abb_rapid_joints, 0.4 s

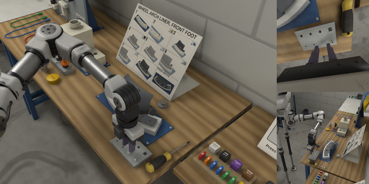R joints -14 99 94 125 85 82 93, 504 -294 61, 1 1 -100, -40 -92 -1, 26. Torso joints 647. Base. Camera 1 -598 814, 67 35 -66, 46 -89 0
MoveAbsJ [-14.0,99.4,93.8,125.1,84.6,82.0,93.0], vmax, fine, tool0;
g_MoveTo 26.4;
Set_torso [647.0];
Set_base [0.0,0.0,0.0];

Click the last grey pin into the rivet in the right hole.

MoveAbsJ [-13.7,98.5,95.6,125.0,86.4,81.0,92.3], vmax, fine, tool0;
Set_base [0.1,0.0,0.0];
